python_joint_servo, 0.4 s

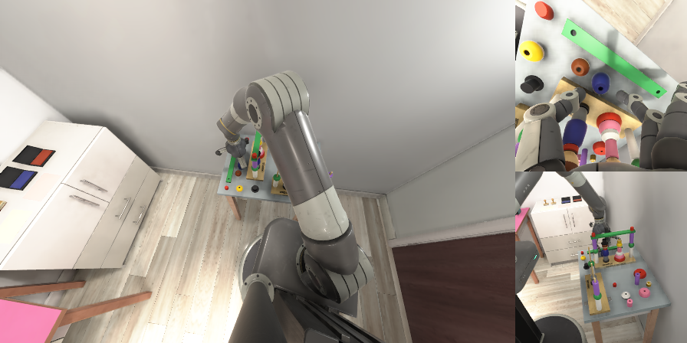R joints -46 48 4 95 -23 44 4, 456 424 72, 5 -5 -100, 75 66 0, 54, tips 0 -40 176, 30 124 157, 0 37 178, -30 123 158. Torso joints 770. Camera 2 177 870, 46 15 -88, 31 -95 0
arm.servo_j([-0.805, 0.831, 0.065, 1.663, -0.397, 0.774, 0.077])
arm.gripper.move(0.054)
arm.move_thumb(0.000, -0.040, 0.176)
arm.move_index(0.030, 0.124, 0.157)
arm.move_middle(0.000, 0.037, 0.178)
arm.move_ring(-0.030, 0.123, 0.158)
torso.move(0.770)

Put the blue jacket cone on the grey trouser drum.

arm.servo_j([-0.801, 0.860, 0.072, 1.659, -0.407, 0.744, 0.053])
arm.move_ring(-0.030, 0.125, 0.157)
